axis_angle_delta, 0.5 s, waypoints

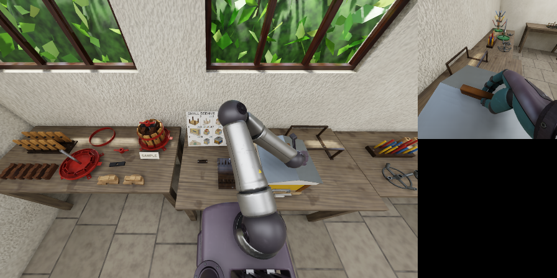R 442 -325 1074, 55 -1 -84, 0 -100 1, 12, tips 15 34 124, 23 61 125, 6 61 125, -10 44 56, -20 38 54. Base. Head 0 52. Camera 19 153 1760, 61 0 -79, 0 -100 0

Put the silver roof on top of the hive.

position: 0.1 0.1 -0.9; rotation: -0.01 1.00 -0.01 2.5; gripper: 0.1; thumb: 0.6 3.3 -1.5; index: -0.2 -1.8 -0.7; middle: 0.0 -1.7 -0.9; ring: 0.0 0.0 0.0; little: 0.1 0.0 0.0
